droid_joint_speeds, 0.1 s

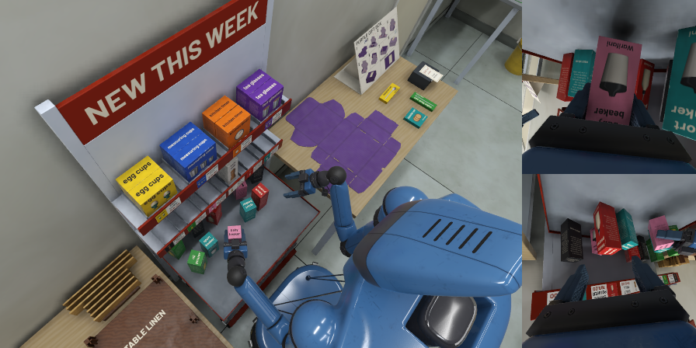R joints 23 -2 140 42 -103 -35, 463 -221 909, 63 44 -64, -58 82 0, 79. L joints -5 -10 115 43 -55 -48, 513 55 784, 65 -62 -44, 69 73 0, 60. Torso joints 538. Base. Camera 191 387 2160, 28 -40 -87, -74 -67 7

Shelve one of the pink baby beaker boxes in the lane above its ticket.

[0.00, 0.00, 0.00, 0.00, 0.00, 0.00, 0.16, -0.35, 0.11, 0.73, -1.20, -0.16, 1.50, 0.40, 0.000, 0.000, 0.000, 0.00]
